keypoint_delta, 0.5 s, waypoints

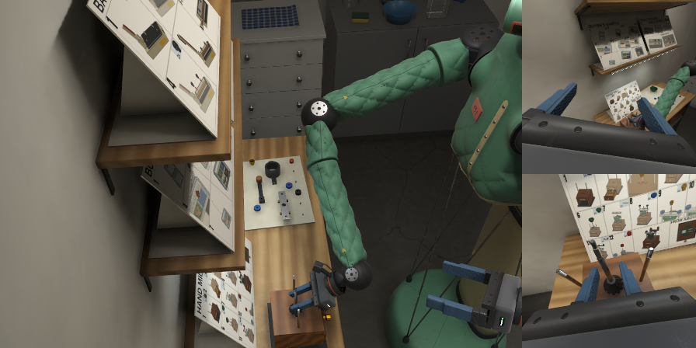R 30 1338 775, -84 54 -5, -6 0 100, 36. L 284 812 496, -87 16 47, 49 35 80, 110. Base. Camera 1495, -4 72 70, 100 5 0

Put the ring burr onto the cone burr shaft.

R538473520504501458498501538 L500500500501500501501499501 B500500501
